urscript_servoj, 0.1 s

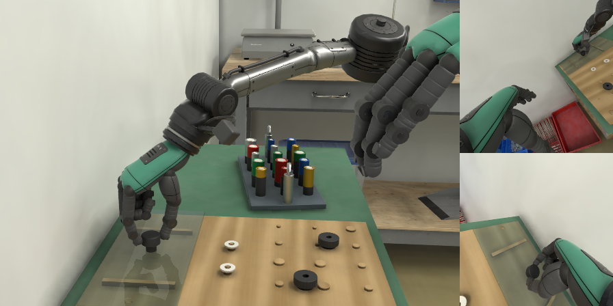R joints 114 9 -114 52 99 -45 20, 727 -8 869, 0 -1 -100, 91 41 -1, 14, tips 15 26 124, 16 66 126, 7 44 74, -10 40 66, -22 40 59. L joints 107 79 -51 123 88 -99 41, 440 295 1094, 0 1 -100, -100 1 0, 96, tips 15 12 123, 21 -106 124, 4 -106 125, -13 -107 122, -28 -104 102. Torso joints 162. Base. Camera 603 702 1227, 1 -95 -31, -100 -1 1
servoj([1.9888, 0.1630, -1.9854, 0.9038, 1.7355, -0.7820, 0.3538]) # right
rq_move(218) # right
set_thumb([0.015, 0.026, 0.124]) # right
set_index([0.016, 0.066, 0.126]) # right
set_middle([0.007, 0.044, 0.074]) # right
set_ring([-0.010, 0.040, 0.066]) # right
set_little([-0.022, 0.040, 0.059]) # right
servoj([1.8734, 1.3729, -0.8978, 2.1387, 1.5370, -1.7194, 0.7165]) # left
rq_move(0) # left
set_thumb([0.015, 0.012, 0.123]) # left
set_index([0.021, -0.106, 0.124]) # left
set_middle([0.004, -0.106, 0.125]) # left
set_ring([-0.013, -0.107, 0.122]) # left
set_little([-0.028, -0.104, 0.102]) # left
set_torso([0.162])
set_base([0.000, 0.000, 0.0000])

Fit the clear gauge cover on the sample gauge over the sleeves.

servoj([1.9894, 0.1647, -1.9866, 0.9085, 1.7338, -0.7811, 0.3572]) # right
rq_move(255) # right
set_thumb([0.015, 0.035, 0.123]) # right
set_index([0.016, 0.054, 0.123]) # right
set_middle([0.007, 0.044, 0.073]) # right
set_little([-0.021, 0.040, 0.058]) # right
set_base([0.000, 0.000, -0.0002])
